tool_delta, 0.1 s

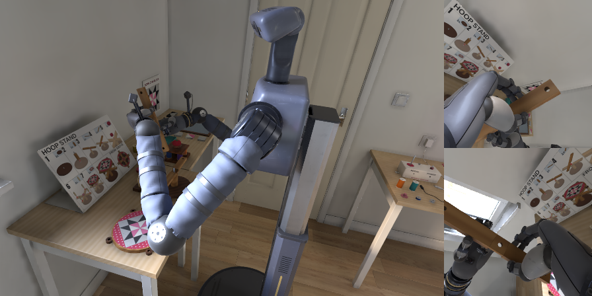R -216 441 929, -26 -7 -96, -92 34 22, 25, tips 15 26 124, 24 66 125, 6 65 125, -10 40 59, -22 41 54. L -250 358 922, 23 -6 97, 91 -34 -24, 24, tips 15 -27 124, 23 -66 125, 5 -66 125, -10 -43 56, -22 -42 51. Base. Camera 1650, 4 48 88, 100 -8 0

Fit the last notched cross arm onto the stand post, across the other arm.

R500500500500500500485t502523493i499490497m499488495r500501498l500500499 L500500500500500500487t500496499i500501499m500502499r500500500l500500500 B500500500
